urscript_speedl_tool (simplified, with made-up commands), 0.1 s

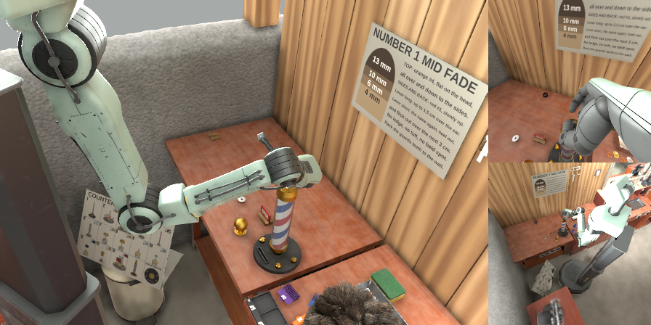R 164 754 841, -22 87 44, 89 0 45, 9, tips 23 36 129, 24 76 131, 8 53 90, -13 48 80. Base. Camera 1836, 3 64 77, 100 -5 0

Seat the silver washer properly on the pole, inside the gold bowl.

speedl(in_tool([0.001, 0.004, 0.009, 0.00, 0.00, 0.00]), a=5)
rq_move(235)
set_thumb([0.000, 0.000, 0.000])
set_index([0.000, 0.000, 0.000])
set_middle([0.000, 0.000, 0.000])
set_ring([0.000, 0.000, 0.000])
set_base([0.000, 0.000, 0.00])
